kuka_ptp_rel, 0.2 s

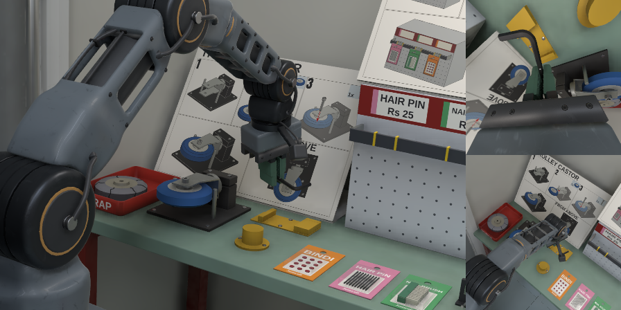R joints -2 43 75 2 48 -67, 659 24 917, 23 3 -97, -90 38 -20, 6. Torso joints 460. Camera -504 -614 1342, 81 51 -28, 54 -84 6

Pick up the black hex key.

PTP_REL {A1 -0.58, A2 -6.03, A3 8.34, A4 0.11, A5 -9.65, A6 13.25}
GRIP(0.0)
